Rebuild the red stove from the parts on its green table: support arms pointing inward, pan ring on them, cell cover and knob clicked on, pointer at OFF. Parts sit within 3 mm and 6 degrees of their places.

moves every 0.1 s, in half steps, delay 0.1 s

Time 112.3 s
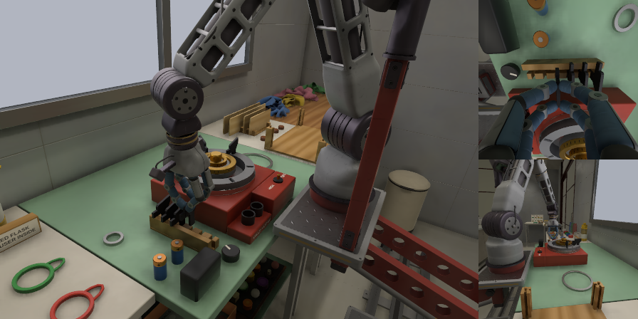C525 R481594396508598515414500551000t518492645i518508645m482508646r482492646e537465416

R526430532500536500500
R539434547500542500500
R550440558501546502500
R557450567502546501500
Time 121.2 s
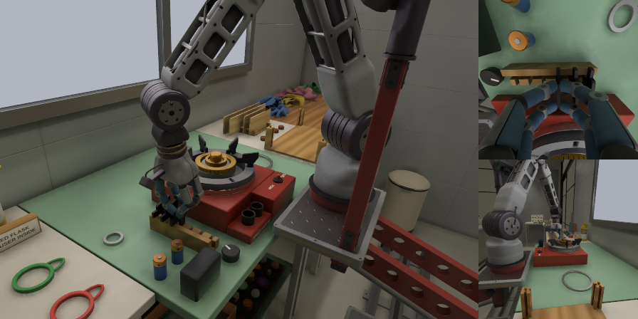C525 R475603399509598515412500548000t518493646i518509646m482508646r482492646e527470414

R500462500501498502500
R500448500500494500500
R501442502500478500500
R500442506502456499500
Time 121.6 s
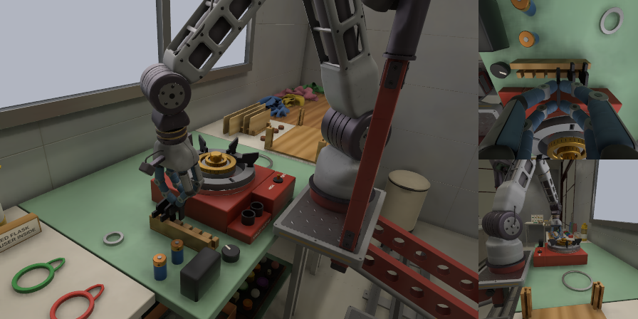C525 R475595399508599515411500545000t518493646i518509646m482508646r482492646e532468416

R499444511502442499500
R496446516500438500500
R497450524500440500500
R493454533500440500500
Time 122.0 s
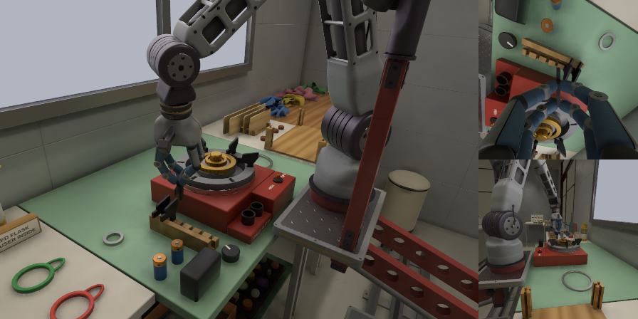C525 R474581403499599517400500498000t518493646i518509646m482508646r482492646e544462421

R492458538500438500500
R491464542500438500500
R489472549500438500500
R488478551500438500500
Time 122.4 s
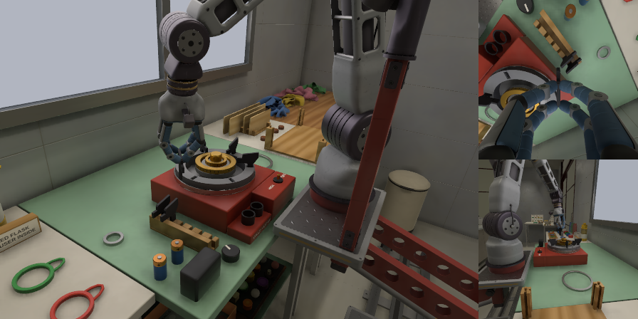C525 R472574412491599514412499453000t518493646i518509646m482508646r482492646e552459427

R488482553501438502500
R487488556502438501500
R487494556502436499500
R487500556500436500500
